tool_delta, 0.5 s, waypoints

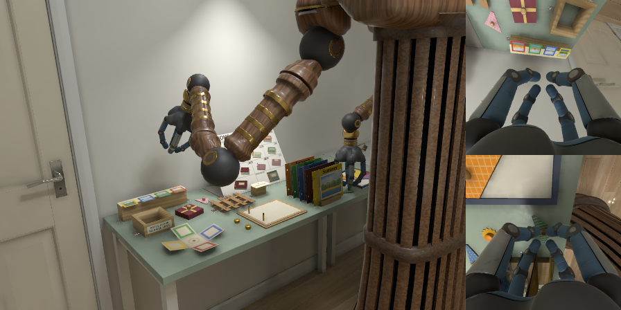R 506 604 1610, 0 100 0, -15 0 -99, 24, tips 0 -22 179, 22 0 178, 0 21 179, -21 -1 179. L -257 346 1415, -46 85 27, 0 31 -95, 24, tips 0 22 179, 22 0 179, 0 -22 179, -21 0 179. Camera 646, -1 27 96, 100 5 0

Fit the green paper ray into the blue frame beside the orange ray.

R500500521500500500499i500500500m500501500r499501499 L500500500500500500501t500500501i500500500m500500501r500500500
